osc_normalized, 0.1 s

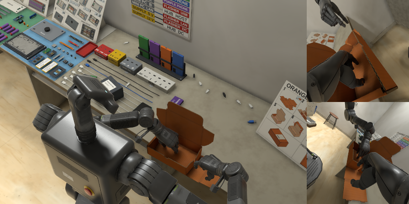R 331 -266 866, 9 29 -95, 18 93 30, 32, tips 15 14 124, 15 79 125, 6 44 74, -10 40 66, -21 39 60. L 400 -58 797, 24 -1 -97, 0 100 -1, 33, tips 13 -12 124, 15 -77 125, 6 -43 73, -10 -41 65, -21 -40 58. Base. Camera -507 -666 2299, 54 41 -73, 58 -81 -3

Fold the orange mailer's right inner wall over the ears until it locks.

[0.001, -0.095, -0.056, 0.086, -0.067, -0.021, 0.33, 0.000, 0.000, 0.000, 0.000, 0.000, 0.000, 0.000, 0.000, 0.000, 0.000, 0.000, 0.000, 0.000, 0.000, 0.000, 0.000, 0.000, 0.000, 0.000, 0.000, 0.000, 0.38, 0.000, 0.000, 0.000, 0.000, 0.000, 0.000, 0.000, 0.000, 0.000, 0.000, 0.000, 0.000, 0.000, 0.000, 0.000, 0.000, 0.000, 0.000]
